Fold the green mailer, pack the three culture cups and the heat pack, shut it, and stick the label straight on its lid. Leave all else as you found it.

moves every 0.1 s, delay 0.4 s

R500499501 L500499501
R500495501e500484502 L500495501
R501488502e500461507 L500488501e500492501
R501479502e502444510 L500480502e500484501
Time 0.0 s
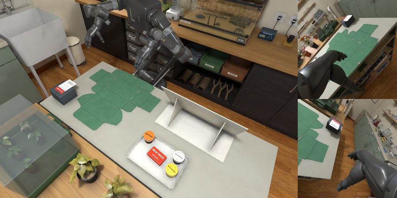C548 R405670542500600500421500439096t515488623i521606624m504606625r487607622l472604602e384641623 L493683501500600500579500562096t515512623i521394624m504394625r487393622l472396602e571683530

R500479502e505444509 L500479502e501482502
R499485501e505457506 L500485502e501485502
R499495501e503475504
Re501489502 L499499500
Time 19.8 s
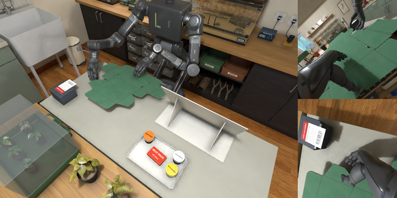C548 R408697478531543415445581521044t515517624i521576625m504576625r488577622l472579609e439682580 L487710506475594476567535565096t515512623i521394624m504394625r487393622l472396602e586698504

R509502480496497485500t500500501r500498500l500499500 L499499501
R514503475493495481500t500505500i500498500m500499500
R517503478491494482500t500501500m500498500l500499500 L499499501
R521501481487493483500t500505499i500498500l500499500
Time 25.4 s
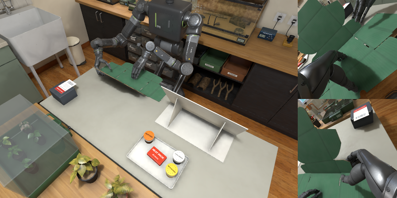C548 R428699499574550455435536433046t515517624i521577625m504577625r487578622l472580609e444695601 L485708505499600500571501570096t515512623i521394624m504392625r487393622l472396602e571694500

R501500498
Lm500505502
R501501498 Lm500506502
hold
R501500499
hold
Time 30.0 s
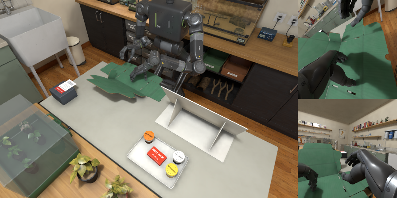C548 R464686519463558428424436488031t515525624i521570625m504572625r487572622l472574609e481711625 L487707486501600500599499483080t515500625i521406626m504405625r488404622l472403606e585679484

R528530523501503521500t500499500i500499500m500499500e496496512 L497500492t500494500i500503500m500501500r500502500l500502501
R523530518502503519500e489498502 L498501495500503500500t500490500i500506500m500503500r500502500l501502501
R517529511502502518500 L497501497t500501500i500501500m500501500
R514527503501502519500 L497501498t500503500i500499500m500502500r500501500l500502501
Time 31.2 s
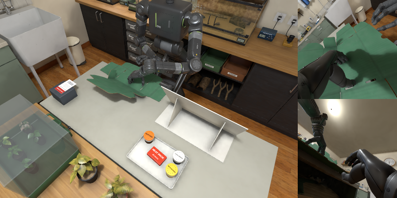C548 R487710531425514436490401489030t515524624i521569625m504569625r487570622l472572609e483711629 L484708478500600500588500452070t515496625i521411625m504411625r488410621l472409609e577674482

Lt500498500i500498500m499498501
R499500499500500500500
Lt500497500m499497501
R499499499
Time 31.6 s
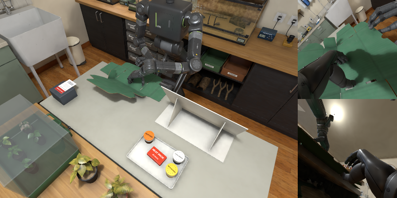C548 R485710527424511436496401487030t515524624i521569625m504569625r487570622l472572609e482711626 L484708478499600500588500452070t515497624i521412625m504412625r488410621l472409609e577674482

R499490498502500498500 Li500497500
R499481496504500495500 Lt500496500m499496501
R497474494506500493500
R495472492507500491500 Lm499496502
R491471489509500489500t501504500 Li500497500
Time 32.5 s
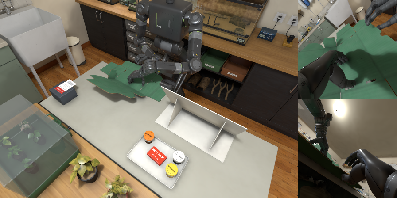C548 R484702525426524438486403479036t514517625i521569625m504569625r487570622l472572609e483711628 L484708478499600500588501452070t515497624i521411625m504411625r488410621l472409609e577674482

R480489474511499486500t505513499e509503473 Lt500496501m500495502
R479495472511499486500t505512499e499502467
R478499472511498487500t505510498e487500463 Lt500496501
R479504473511498488500t506509498e479498463 L502514500t500496500
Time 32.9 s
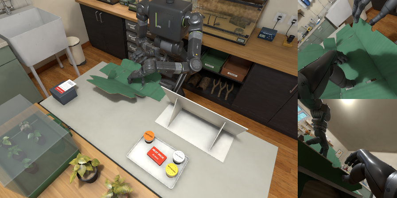C548 R479693518432547444469412464035t512519625i521569625m504569625r487570622l472572609e489712623 L484708478499600499588501452071t515496624i521409625m503411625r488410621l472409609e577674482

R481508475510498489500e475496467
R484511479510499489500e475494471 Lt500498500i500502500m500499500
R487511484509499489500t503504499e474493476 Lt500494500i500504500m500502500
R489501493509496489500t502502500e470491481
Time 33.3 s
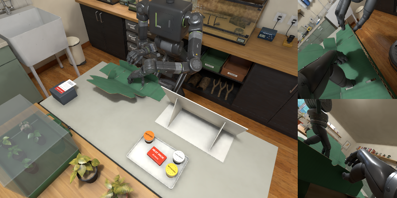C548 R472692509444566451455425451028t514526624i521569625m504569625r487570622l472572609e486712610 L484708478499600499588500452070t515496625i521410625m504411625r488410621l472409609e577674482

R490490501509491489500t502500500e463489487 Lt500495500i500502500
R490481509509485490500t501499500e454485494 Lt500496500i500501500m500501500
R489480514509480491500t499499500e452484503 Lt500497500
R484484520510476493500t498499500e450482517 Li500500501m500500501
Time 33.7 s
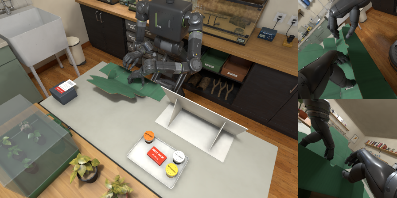C548 R467695502456579458446439442024t517530623i521569625m504569625r487570622l472572609e476710600 L484708478499600499588500452069t515496624i521412625m504411625r488410621l472409609e577674482

R479490525511473495500t498499501e448478530
R475494530511471497500t498497501e445472542 Lt500497501
R475496532510471497500e447467548 Lt500498500
R476498533508470497500
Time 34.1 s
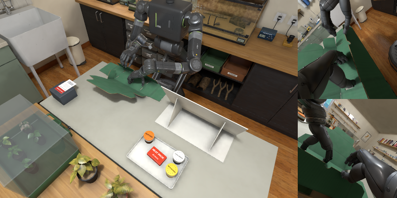C548 R465688506475588460454453425026t518528624i521569625m504569625r487570622l472572609e459704601 L484708478499600500588500452070t515496624i521412625m504411624r488410621l472409609e577674482

R479499534506470497500t499499500 Li500499500
R485501537502470498500
R492503540497470499500m500499500r500499500l500499500
R499506543491471500500e499462571
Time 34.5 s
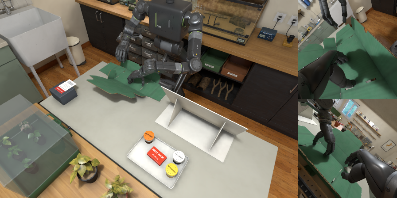C548 R457685517493594466485466407029t516525625i521569625m504569625r487570622l472572609e439692619 L484708478499600500588501452069t516496624i521412626m504411625r488410621l472409609e577674482

R504509544487474500500e513471567
R510515538484483499500
R514522530483493498500t500501500
R519535519483506497500
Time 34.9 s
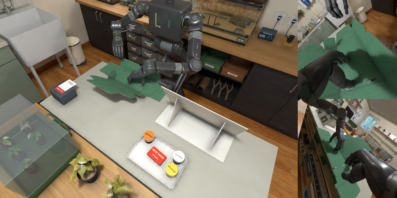C548 R453686533507594466523466409029t515525625i521569625m504569625r487569622l472572609e432676644 L484708478499600500588501452070t516497624i521413626m504412625r488410621l472409609e577674482

R522547511483516497500
R521550504485519497500
R517544499488516497500
R506530490492509498500
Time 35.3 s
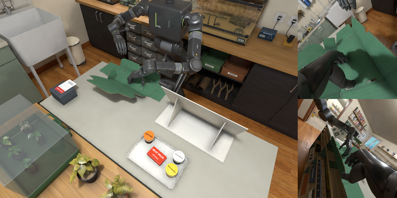C548 R457691546515584448539447425028t515525625i521569625m504568625r488569622l472571609e449678664 L484708478499600500588501452070t515497624i521413626m504412625r488410621l472409609e577675482

R497519483495502499500
R492507484
hold
hold
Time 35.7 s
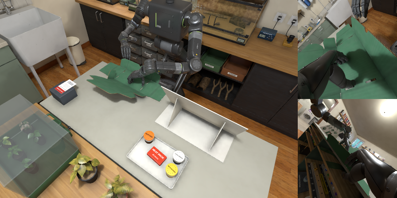C548 R464708547505572431520431430028t515526625i521569625m504568625r488569622l472571609e479691669 L484708478499600500588501452070t515497624i521412626m504411625r488410621l472409609e577675482

hold
R499500499500500500500
R499500498
R492498493500499500500
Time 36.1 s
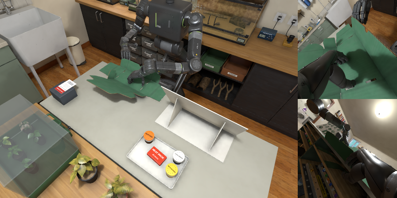C548 R462711543505570428520429432028t515526625i521569625m504568625r488569622l472571609e478694665 L484708478499600500588501452070t515497624i521412626m504412625r488410621l472409609e577675482

R485494486501498500500
R480491480502496500500
R480489477503494500500
R482486474506490502500
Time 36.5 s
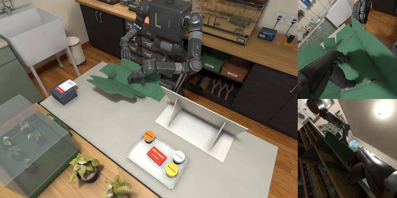C548 R462711543505570428520429432028t515526625i521569625m504568625r488569622l472571609e477694664 L484708478499600500588501452070t515497624i521412626m504411625r488410621l472409609e577675482

R484483471510487504500
R487484470513482505500
R490488471514478504500t500499500
R496492473513475503500m500503501
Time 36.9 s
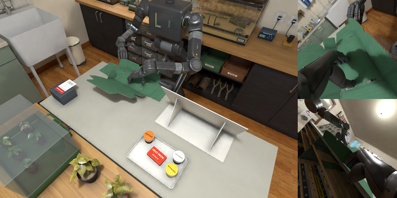C548 R455708535510571431524431432028t515526625i521569625m504568625r488568622l472571609e462695656 L484708478499600500588501452070t515497624i521412626m504411625r488410621l472409609e577675482

R501493474512474504500t500498500i500501500m500504501r500502500l500501500
R507494476512476505500m500505501
R512494479512480505500
R518497483512484504500t500498500i500504500m500503500r500502500l500503500
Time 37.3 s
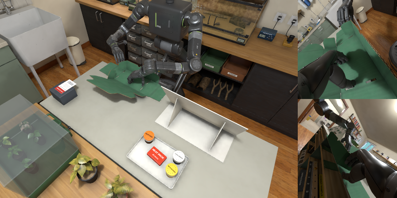C548 R451703525521583448546444431027t515525625i521569625m504567625r488569622l472571609e441689637 L484708478499600500588501452070t515497624i521412626m504412625r488410621l472409609e577675482

R521501487512487503500t500499500m500500499r500501500l500502500
R521504492510490502500t500497500i500507501m500502500r500503500l500503500
R519506496507492502500t500499500m500501500r500501500l500501500
R516507500505494502500t500497500i500507500m500503500r500503500l500503500
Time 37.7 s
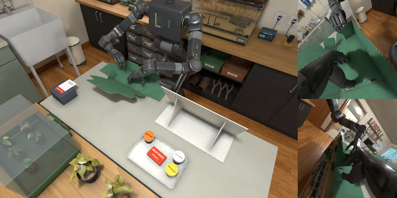C548 R454701518529591470568458440031t515524625i521568625m504571626r488571622l472572609e433686616 L484708478499600500588501452070t516497624i521413626m504412625r488410621l472409609e577675482

R513506502503496502500i500506500
R508499503501499502500m500501500
R502489503499501503500t500498500
R496478504499503504500t500499500
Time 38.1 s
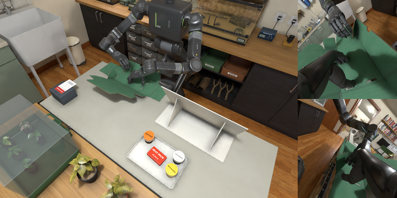C548 R462703516529595485577468445036t515522625i521573626m504573625r487573622l472575609e432685607 L484708478499600500588501452070t516497624i521412626m504412625r488410621l472409609e577675482

R493471505499504505500t500498500m500501500r500502500l500502500
R491465507500505504500
R490463508501505503500t500498500m500502500r500502500
R485469515498507500500i501500499
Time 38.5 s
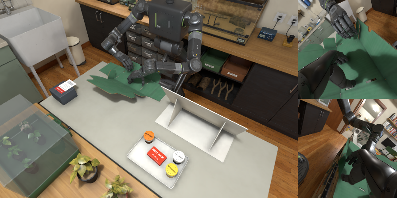C548 R465702517526596486579471446042t515519625i521578626m504574625r487575622l472577609e431684608 L484708478499600500588501452070t516497624i521412626m504412625r488410621l472409609e577675482

R480479524493510495500i500499500m500502500r500501500l500501500
R477491532487511490500t500499500m500501500e502497566
R477497536483511487500e511497576
R477501536480511485500i500499500
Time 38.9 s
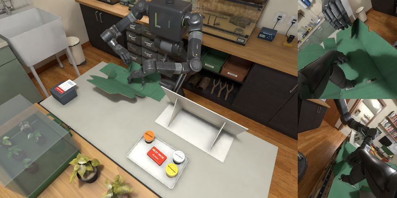C548 R461688520520597485577475441044t515518625i521579626m504576625r487577622l472579609e427678611 L484708478499600500588501452070t516497624i521412626m504412625r488410621l472409609e577675482

R478503534478511485500
R479511530478510486500
R480521527479510487500
R482531522481509488500
